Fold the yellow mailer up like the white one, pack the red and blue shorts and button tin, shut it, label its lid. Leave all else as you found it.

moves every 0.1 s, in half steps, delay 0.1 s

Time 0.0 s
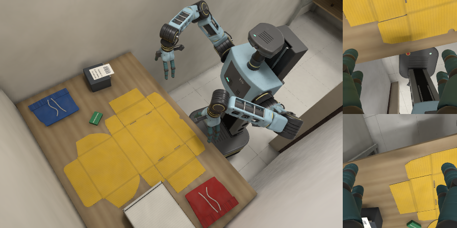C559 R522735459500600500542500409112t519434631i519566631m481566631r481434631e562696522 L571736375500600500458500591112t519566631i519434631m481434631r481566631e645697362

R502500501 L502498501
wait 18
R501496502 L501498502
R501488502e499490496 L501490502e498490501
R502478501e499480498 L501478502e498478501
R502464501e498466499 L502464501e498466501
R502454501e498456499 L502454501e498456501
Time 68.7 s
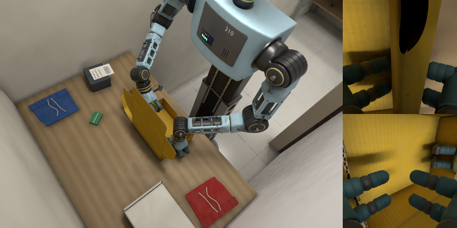C559 R513760402537580453550440437023t519480609i519519609m481519609r481480609e515688494 L544779362507599490561487422011t519508608i519481607m481481607r481509607e610696366

Lm500500501
Li500500501
Lr500500501
hold
L502518499498500494500
L502520499496500495500
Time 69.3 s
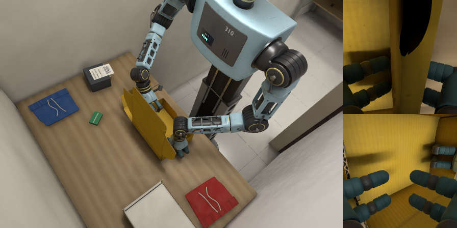C559 R513760402537580453550440437023t519480609i519519609m481519609r481480609e515688494 L544779362507599489561487422010t519508608i519481608m481481608r481508608e610696366

hold
L502522499496500495500
Rr500496502
Rt500500501r500496501
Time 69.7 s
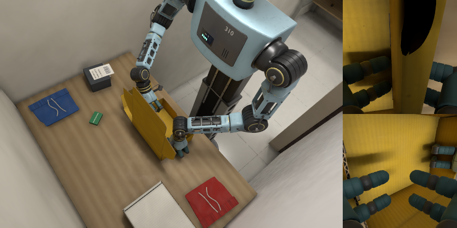C559 R513760402537580453550440437023t519480609i519519609m481519609r481480609e515687494 L544779362508599489561486422010t519507608i519481608m481481608r481508608e610696366

L502510499499500498500
L502490499502500499500
Rr500497502 L501482498504500501500
L499482498505500503500
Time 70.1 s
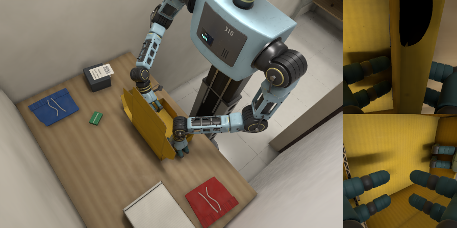C559 R513761402537580453550440437022t519481609i519519609m481519609r481480608e515688494 L544779362508599490561487422010t519507608i519481608m481481608r481508608e611696366

Rt500498501 Lr500499500
hold
L500498500
Rr500496503
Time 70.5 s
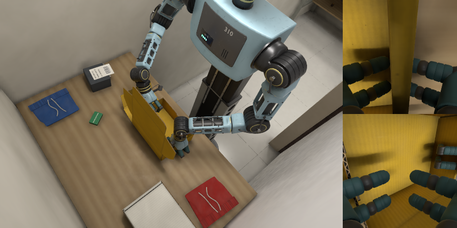C559 R513761402537580453550440437023t519481609i519519609m481519609r481480608e515687494 L544777362507599491561489422010t519507608i519481608m481481608r481508608e612696366

Lt500497501i500504501m500504501r500496501
hold
Li500502501m500502501
Rr500497503 Lt500501499i500500499m500500499r500500499
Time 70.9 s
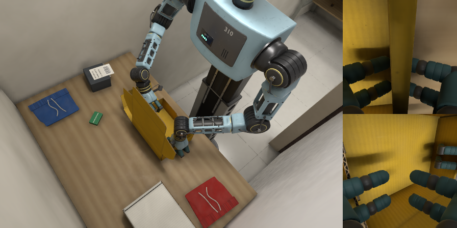C559 R513760401537580453550440437023t519480609i519519609m481519609r481480609e515687494 L544776362507599491561489422007t519506610i519483610m481483609r481506610e612696366

R496494507499498498500t499496500i500503500m500503500r500494503 L498506501t500499497i500502497m500502497r500498497
R483470522502498501500 L498512501t500498497i500505496m500505496r500496495
R470444534507500504500t499493500i500505500m500505500r500491502 L498516501t500497497i500506496m500506496
R464424542510500507500t500497500m500503500r500496500 L500520500
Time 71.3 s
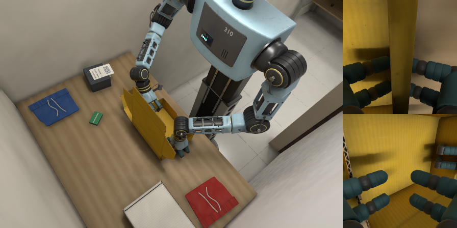C559 R511758403536581454550442436029t518477609i519521609m481521609r481476611e513685497 L544777362507599491561489422006t519505608i519484608m481484607r481505607e612696366

R456432555514500511500t501499500r500500498 L500520500t500498499i500504499m500503499
R440454574516498512500t501501500r500503498e471450550
R425476593519498513500e470444553 Lm500503500
R416488604519500513500 Li500503500
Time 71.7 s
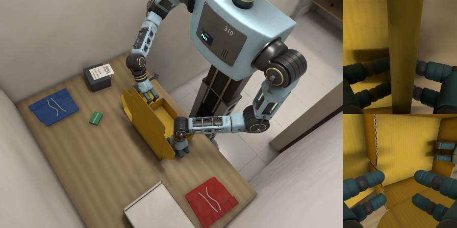C559 R503748414531587461554450432033t519475609i519524609m481524609r481475610e508677506 L544778362507599491561489422004t519505607i519485606m481485606r481505606e611696366

R422496598516500512500
R434506580514500511500
R448514563510500507500
R454520555508500506500
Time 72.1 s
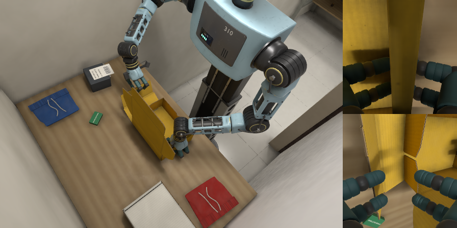C559 R490748430525592469557460428033t519476609i519524609m481524609r481476609e504668512 L544778362507599491561489422005t519505607i519485606m481485606r481505606e612696366

R456532555507500504500
R456554555
R465580544502500501500
R480600525500500500500
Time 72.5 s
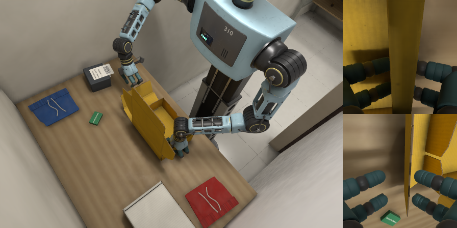C559 R481756441523593472557463427033t519476609i519524609m481524609r481476609e504668513 L544778362506599492561489422005t519505607i519485606m481485606r481505606e612696366

R495598506498500499500
R504580493
R515546481
R527506465
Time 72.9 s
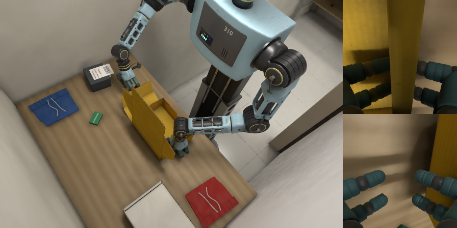C559 R481770441524592470557462427033t519476609i519524609m481524609r481476609e506676506 L544778362506599492561489422005t519505607i519485606m481485606r481505606e612696366

R538476451
R544462443
R547462440e513510494
R548468438
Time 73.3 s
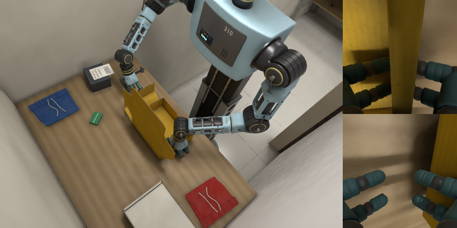C559 R487767434524593471557462427033t519476609i519524609m481524609r481476609e507677506 L544778362507599492561489422005t519505607i519485606m481485606r481505606e612696366

R550472435495500497500
R553472432486500489500
R556474427480500483500
R557482425478500481500m500501500
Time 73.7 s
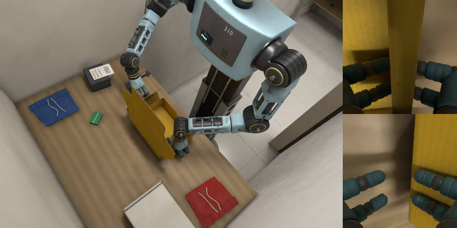C559 R496761423526591467556458429032t519476609i519524609m481524609r481476609e510680503 L544778362507599492561489422005t519505607i519485606m481485606r481505606e611696366

R554494428483500486500m500501500
R550510435492500494500
R540514451
R523512470m500502501
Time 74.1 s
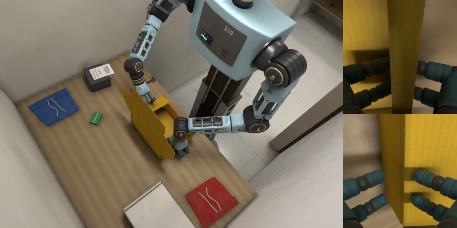C559 R505761410533585459553448433032t519476609i519524609m481523608r481476609e513684498 L544778362507599492561489422005t519505607i519485606m481485606r481505606e611696366

hold
hold
hold
R503514497511500509500i500501501
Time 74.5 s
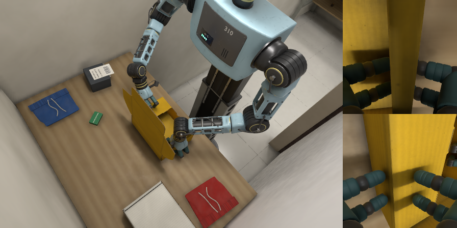C559 R506761409532585459553448433032t519476609i519524609m481525609r481476609e513685497 L544778362507599492561489422005t519505607i519485606m481485606r481505606e611696366

R505528496522502519500
R505540496533502526500
R501546498538502529500
R499548498538500529500m500499500
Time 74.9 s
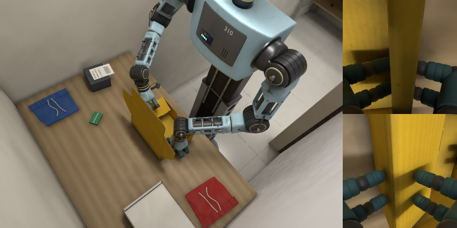C559 R507766409523593470557462427033t519476609i519525609m481525609r481476609e515688492 L544778362507599492561489422005t519505607i519485606m481485606r481505606e611696366

R498548499538500529500i500500501
R497544503536500529500
R493536506535500527500t500502499i500496499m500496499r500503498
R489524512528500523500t500507496i500488494m500488494r500511494
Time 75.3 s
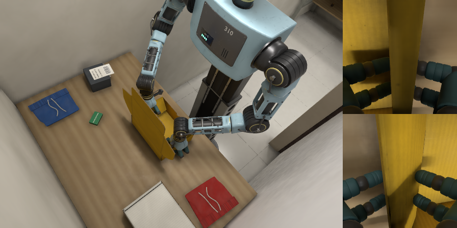C559 R506774410508599491561488421033t519476609i519525610m481525609r481476609e516692483 L544778362507599492561489422005t519505607i519485606m481485606r481505606e611696366

R486514515522500517500t500512492i500482488m500482489r500518488
R486508517514500511500t500512492i500482487m500482488r500517488
Rt500511493i500483488m500483489r500515491
Rt500508494i500486491m500486491r500510495
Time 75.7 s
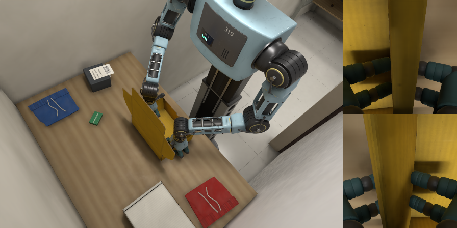C559 R505776412498600503561504421015t519485606i519516605m481516605r481487603e517693480 L544778362506599492561490422005t519505607i519485606m481485606r481505606e611696366

Rt500505495i500489493m500488492r500508497
Rr500507498
Rr500506499
R497500505
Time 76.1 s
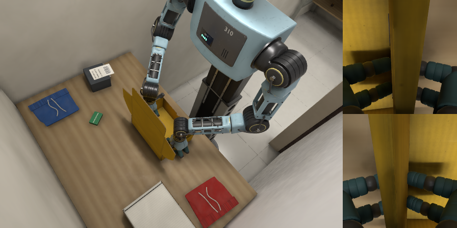C559 R504777412497600504561505421010t519487606i519514606m481514606r481489603e517693480 L544778362507599492561489422005t519505607i519485606m481485606r481505606e611696366

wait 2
Ri500489492
Rm500488491
Rt500504495r500506499
hold
Rm500489490
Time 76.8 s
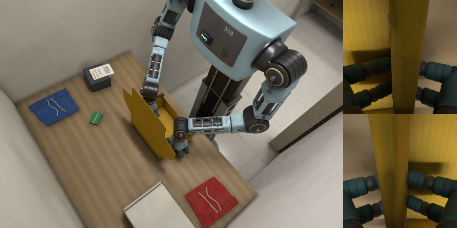C559 R504777412497600504561505421010t519488606i519513606m481514606r481489603e517693480 L544778362507599492561489422005t519505607i519485606m481485606r481505606e611696366

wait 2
Rt500502498i500495496m500494495r500503500
Rt500499500i500501500m500500501r500499500
R499500502497500497500t500498500i500502500m500502500r500498500
Rt500496500i500503499m500503499r500496500
R500500500494500495500t500494501i500504500m500504499r500494502
